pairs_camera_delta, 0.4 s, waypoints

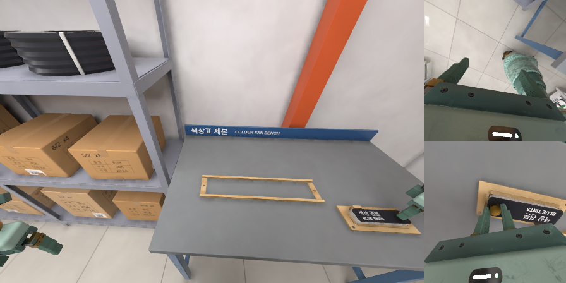R 692 260 506, 0 78 62, -93 23 -30, 24. L -463 286 357, 0 78 63, 98 -13 16, 110. Base. Head -11 39. Camera 574, 0 -78 -63

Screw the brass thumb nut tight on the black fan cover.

R: position x=+0 y=+1 z=+0 rotation rx=+0.3 ry=+37.6 rz=+30.0 grip=-3 | L: position x=+0 y=+0 z=+0 | base forward=+0 left=+0 turn_left=+0.0
